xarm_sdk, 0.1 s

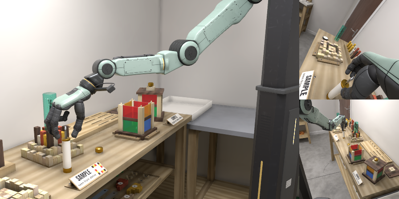R 253 791 120, 3 14 -99, 16 98 15, 42, tips 19 25 149, 31 87 150, 8 87 150, -13 49 79. Base. Camera -707 1273 467, 73 -65 -21, -67 -74 1
arm.set_servo_cartesian([252.6, 790.7, 119.7, 171.6, 0.2, 170.6])
arm.set_gripper_position(311)
arm.move_thumb(19.4, 25.4, 148.9)
arm.move_index(31.2, 86.5, 150.2)
arm.move_middle(8.3, 86.8, 150.0)
arm.move_ring(-13.3, 48.6, 79.4)
base.move(0.0, 0.0, 0.0)

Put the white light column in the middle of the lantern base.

arm.set_servo_cartesian([252.6, 790.7, 110.5, 172.0, -0.2, 171.8])
arm.set_gripper_position(309)
arm.move_thumb(19.5, 25.1, 149.0)
arm.move_index(31.2, 86.6, 150.2)
arm.move_middle(8.3, 86.6, 150.3)
arm.move_ring(-13.3, 48.0, 78.9)
